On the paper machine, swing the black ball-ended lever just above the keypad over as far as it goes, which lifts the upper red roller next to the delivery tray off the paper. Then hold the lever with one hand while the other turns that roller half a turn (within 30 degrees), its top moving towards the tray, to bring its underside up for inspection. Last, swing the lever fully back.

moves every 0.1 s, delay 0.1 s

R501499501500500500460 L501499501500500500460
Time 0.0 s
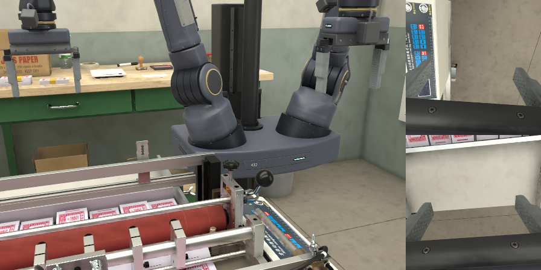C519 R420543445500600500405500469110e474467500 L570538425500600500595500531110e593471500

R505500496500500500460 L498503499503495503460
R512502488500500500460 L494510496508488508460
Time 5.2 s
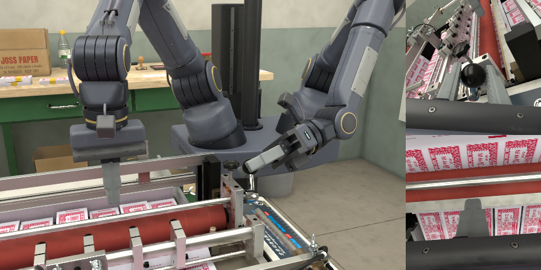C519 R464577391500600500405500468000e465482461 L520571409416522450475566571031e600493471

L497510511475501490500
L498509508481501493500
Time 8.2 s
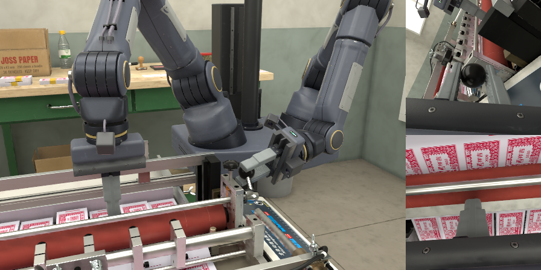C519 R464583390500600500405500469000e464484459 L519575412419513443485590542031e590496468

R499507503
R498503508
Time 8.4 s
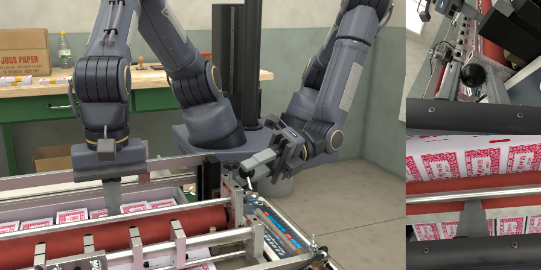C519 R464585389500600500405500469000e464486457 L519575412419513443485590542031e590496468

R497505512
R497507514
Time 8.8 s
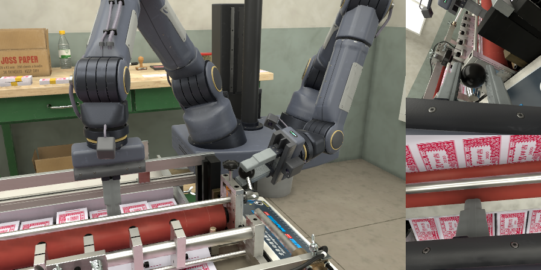C519 R463586393500600500405500469000e463484459 L519575412419513443485590542031e590496468

R499514505
R500513501
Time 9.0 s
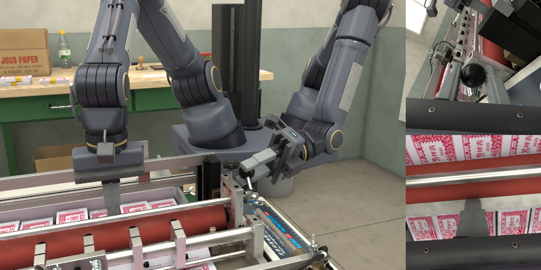C519 R462588395500600500405500469000e463485459 L519575412419513443485590542031e590496468

R501510499
R501505499
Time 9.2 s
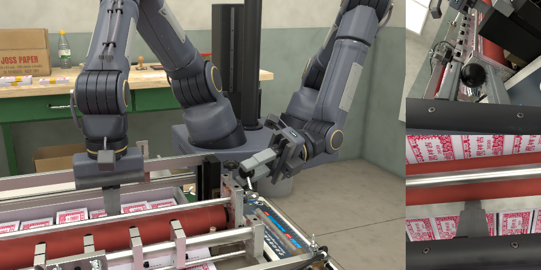C519 R462592396500600501405500469000e463485458 L519575412419513443485590542031e590496468

R500501503
R498497507
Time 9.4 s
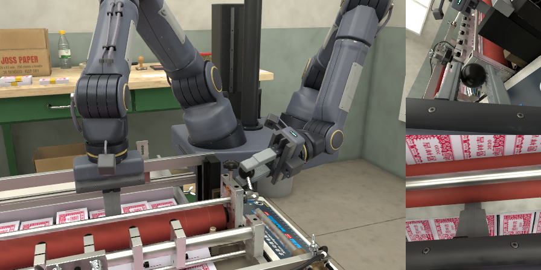C519 R462592396500600501405500469000e463486458 L519575412419513443485590542031e591496468

R498484507
R500470503
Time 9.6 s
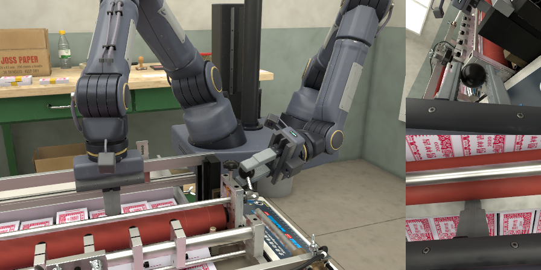C519 R461592397500600500405500469000e462485459 L519575412419513443485590542031e590496468

R502464498
R503466496 L500503504
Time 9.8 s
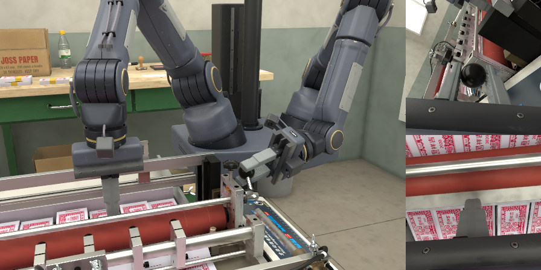C519 R461585397500600500405500469000e463483462 L519575412419513443485590542031e591496468

R502479497
R501493500
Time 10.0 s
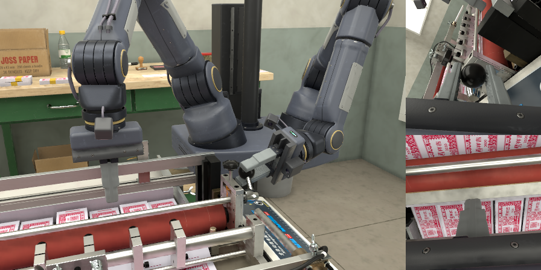C519 R462578396500600500405500469000e464481464 L519575412419513443485590542031e590496468

hold
R500499501 L499503504
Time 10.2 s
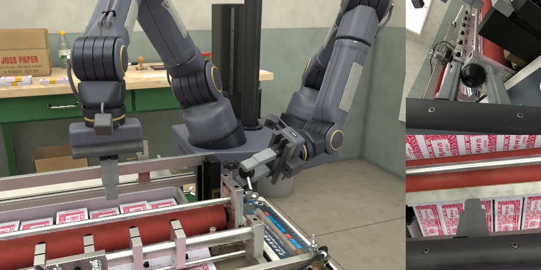C519 R462578396500600500405500469000e464481465 L519575412419513443485590542031e591496468

hold
hold
R500492504 L500500502508501502500
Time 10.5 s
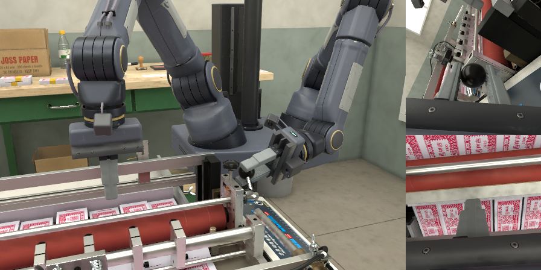C519 R462578396500600500405500469000e464481465 L519575412419513443485590542031e590496468

R499483507500500500540 L501496500518501505500
R498473509500500500540 L502492496529501509500
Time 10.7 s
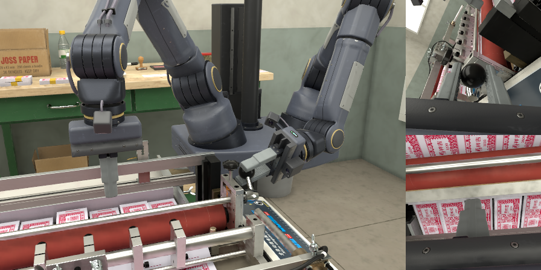C519 R461576396500600500405500469000e464480465 L519574412418515444484587547031e591496468

R498468510500500500540 L503489493535501511500
R498467511500500500540 L504489490536500512500
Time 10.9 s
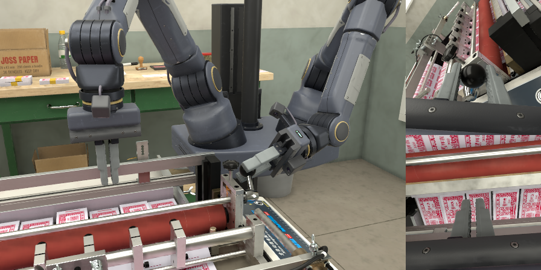C519 R461570398500600500405500469014e465478468 L519573411417521449479572566031e595494470

R497468511500500500540 L504490489534500511500
R497469510500500500540 L505492488533499511500
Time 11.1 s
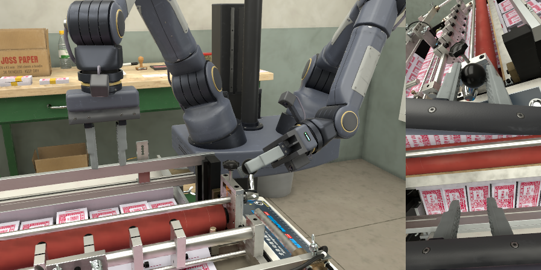C519 R460563400500600500405500469042e466476472 L520571408414527456474551582031e601493471

R497469510500500500540 L505493487532499511500
R498472510500500500540 L505495485534499512500
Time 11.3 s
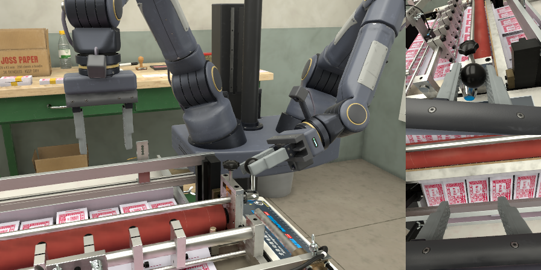C519 R460557402500600500405500469071e466474476 L521570406412531463471527592031e605494470

R498478508500500500532 L506497484537499513500
R499485505 L506500483538498514500
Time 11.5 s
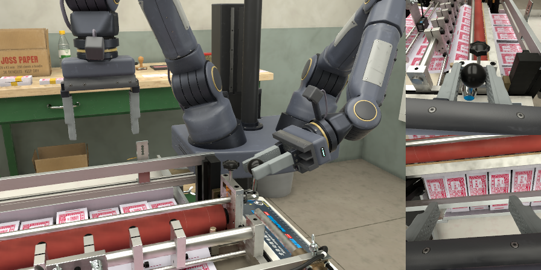C519 R459551404500600500405500469100e467473479 L522569403410532471470500595031e605496469

R500493503 L506503483537498513500
L505504486532498511500
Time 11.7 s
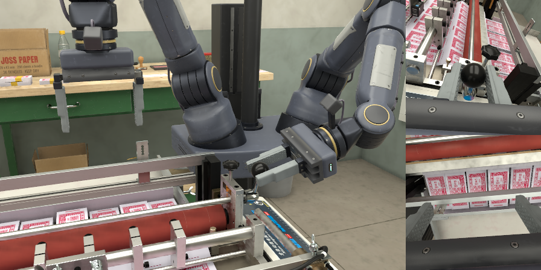C519 R459549405500600500405500469110e467473481 L523569400407530480471470591031e603499466

L504504490523499508500
L502503494514499505500
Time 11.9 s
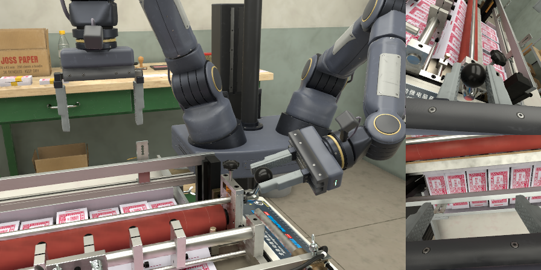C519 R459549405500600500405500469110e467472481 L524571397405527486474448581031e602504463

L501501497505499502500
hold
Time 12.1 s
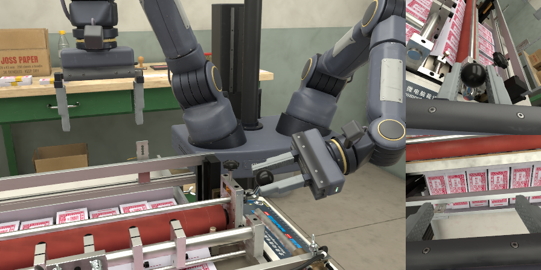C519 R459549405500600500405500469110e467472481 L524571397404526488475443578031e602507461

hold
R501499500
hold
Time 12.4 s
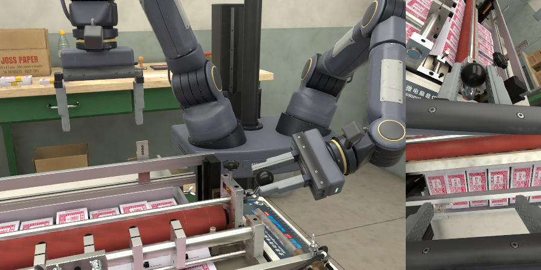C519 R459549405500600500405500469110e467473481 L524571397404525488475442578031e601507461

hold
R501499500
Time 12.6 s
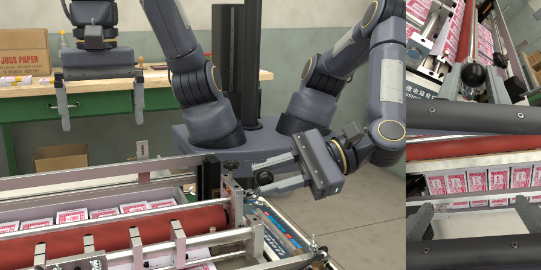C519 R459549405500600500405500469110e467473481 L524571397404525488475442578031e601507461

hold
hold
hold
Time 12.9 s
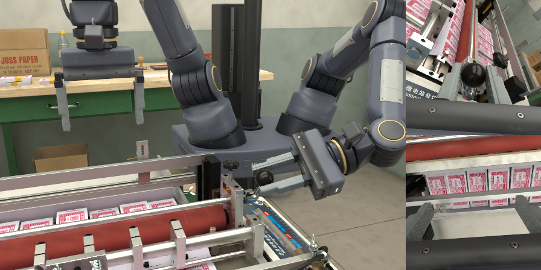C519 R459549405500600500405500469110e467473481 L524571397404525488475442578031e601507461

hold
L501500497501499500525
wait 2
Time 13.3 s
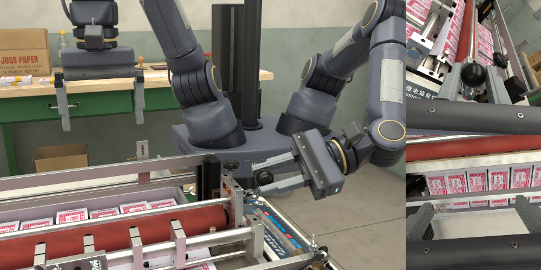C519 R459549405500600500405500469110e467473481 L524571397404525488475442578031e601507461

hold
L500499502
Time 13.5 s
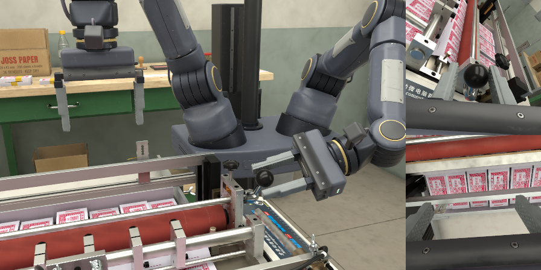C519 R459549404500600500405500469110e467473481 L524571395404526488474442577047e601507461

hold
R501499502 L506497503500500500521
